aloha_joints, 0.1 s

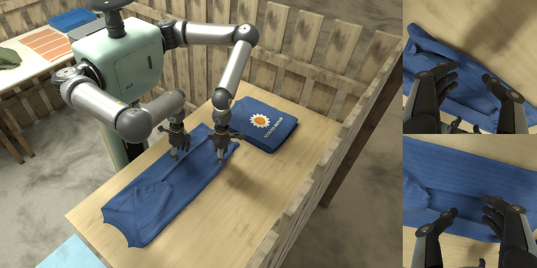R joints 97 7 -111 123 -70 -5 97, 324 -6 93, -1 -1 -100, -30 95 -1, 46, tips 0 -32 145, 23 31 147, 0 31 147, -23 31 147. L joints 101 22 -118 107 -64 3 -63, 475 99 95, 1 0 -100, 56 -83 0, 45, tips 0 32 145, 23 -31 147, 0 -31 147, -23 -31 146. Torso joints 762. Base. Camera 931 -552 1056, -45 52 -72, 77 64 -2
[1.765, 0.391, -2.066, 1.869, -1.122, 0.044, -1.106, 0.36, 0.000, 0.032, 0.145, 0.023, -0.031, 0.147, 0.000, -0.031, 0.147, -0.023, -0.031, 0.146, 1.687, 0.118, -1.945, 2.152, -1.214, -0.088, 1.689, 0.36, 0.000, -0.032, 0.145, 0.023, 0.031, 0.147, 0.000, 0.031, 0.147, -0.023, 0.031, 0.147, 0.762, 0.000, 0.000, 0.000]

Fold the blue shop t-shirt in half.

[1.768, 0.371, -2.077, 1.850, -1.109, 0.053, -1.227, 0.36, 0.000, 0.032, 0.145, 0.023, -0.031, 0.147, 0.000, -0.031, 0.147, -0.023, -0.031, 0.146, 1.669, 0.076, -1.929, 2.125, -1.220, -0.091, 1.769, 0.36, 0.000, -0.032, 0.145, 0.023, 0.031, 0.147, 0.000, 0.031, 0.146, -0.023, 0.031, 0.147, 0.762, 0.000, 0.000, 0.000]
